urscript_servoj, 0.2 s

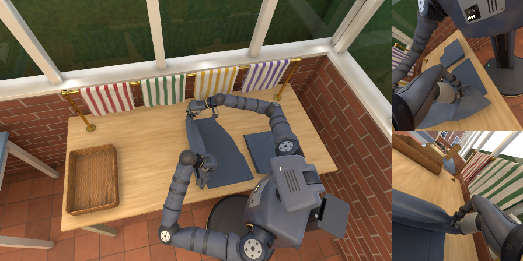R joints 49 60 -46 94 75 -43 -4, 635 -305 141, 28 14 -95, 84 44 32, 0, tips 16 35 125, 21 51 126, 6 50 126, -13 47 121, -27 49 109. L joints 74 19 -59 105 110 -94 -45, 366 -14 230, 1 1 -100, 68 73 1, 0, tips 16 -37 125, 22 -51 126, 9 -52 126, -13 -48 122, -27 -49 109. Torso joints 659. Base. Camera 270 354 1273, 22 -45 -87, -87 -49 3
servoj([0.8602, 1.0550, -0.8056, 1.6452, 1.3017, -0.7424, -0.0699]) # right
rq_move(255) # right
set_thumb([0.016, 0.035, 0.125]) # right
set_index([0.021, 0.051, 0.126]) # right
set_middle([0.006, 0.050, 0.126]) # right
set_ring([-0.013, 0.047, 0.121]) # right
set_little([-0.027, 0.049, 0.109]) # right
servoj([1.2947, 0.3391, -1.0302, 1.8412, 1.9118, -1.6336, -0.7850]) # left
rq_move(255) # left
set_thumb([0.016, -0.037, 0.125]) # left
set_index([0.022, -0.051, 0.126]) # left
set_middle([0.009, -0.052, 0.126]) # left
set_ring([-0.013, -0.048, 0.122]) # left
set_little([-0.027, -0.049, 0.109]) # left
set_torso([0.659])
set_base([0.000, 0.000, 0.0000])

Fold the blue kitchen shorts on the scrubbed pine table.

servoj([0.8029, 1.1152, -0.7781, 1.6628, 1.4209, -0.6860, -0.1826]) # right
set_thumb([0.020, 0.075, 0.105]) # right
set_index([0.019, 0.028, 0.115]) # right
set_middle([0.005, 0.038, 0.120]) # right
set_little([-0.028, 0.049, 0.109]) # right
servoj([1.2859, 0.2842, -1.0539, 1.8791, 1.8893, -1.5964, -0.7241]) # left
set_thumb([0.020, -0.074, 0.106]) # left
set_index([0.018, -0.028, 0.115]) # left
set_middle([0.005, -0.040, 0.120]) # left
set_ring([-0.012, -0.048, 0.122]) # left
set_little([-0.028, -0.050, 0.109]) # left
set_base([0.000, 0.000, 0.0003])
